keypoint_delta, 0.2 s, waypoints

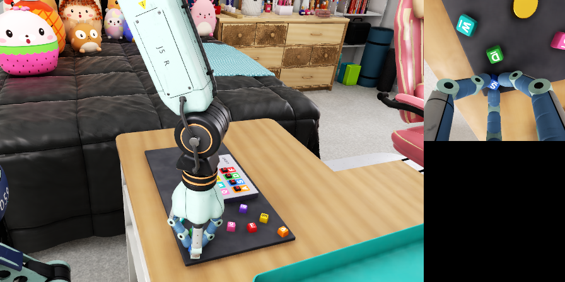R 0 493 471, -1 100 0, 90 1 -44, 13, tips 0 -14 145, 13 7 145, -13 7 145. Base. Camera 517, 3 49 87, 100 -7 0

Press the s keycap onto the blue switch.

R500485501512500494488500506t500508496i488495494m512495494 B500500500
